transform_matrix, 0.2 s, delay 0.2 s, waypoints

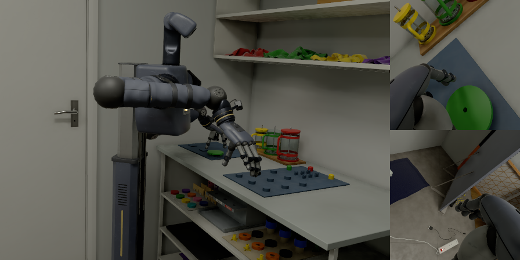R 399 -441 240, 0 0 -100, 87 -50 0, 96, tips 15 -12 123, 21 106 124, 4 106 125, -13 107 122, -28 104 102. L 168 584 58, 0 0 -100, -77 -64 0, 96, tips 15 12 123, 24 -104 125, 6 -106 125, -10 -40 66, -21 -39 59. Base. Camera 496 -1617 565, -20 96 -19, 98 21 5
right matrix: 0.498 0.867 -0.004 0.399 0.867 -0.498 0.000 -0.441 -0.003 -0.004 -1.000 0.240; gripper: 0.096; thumb: 0.015 -0.012 0.123; index: 0.021 0.106 0.124; middle: 0.004 0.106 0.125; ring: -0.013 0.107 0.122; little: -0.028 0.104 0.102
left matrix: 0.640 -0.769 0.003 0.168 -0.769 -0.640 -0.002 0.584 0.003 -0.001 -1.000 0.058; gripper: 0.096; thumb: 0.015 0.012 0.123; index: 0.024 -0.104 0.125; middle: 0.006 -0.106 0.125; ring: -0.010 -0.040 0.066; little: -0.021 -0.039 0.059
base: 0.000 0.000 0.000

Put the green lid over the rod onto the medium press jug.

right matrix: 0.498 0.867 -0.004 0.399 0.867 -0.498 -0.001 -0.440 -0.003 -0.003 -1.000 0.240
left matrix: 0.641 -0.768 0.002 0.168 -0.768 -0.641 -0.001 0.584 0.002 -0.001 -1.000 0.028; gripper: 0.095; index: 0.024 -0.106 0.124
base: 0.000 0.000 0.001
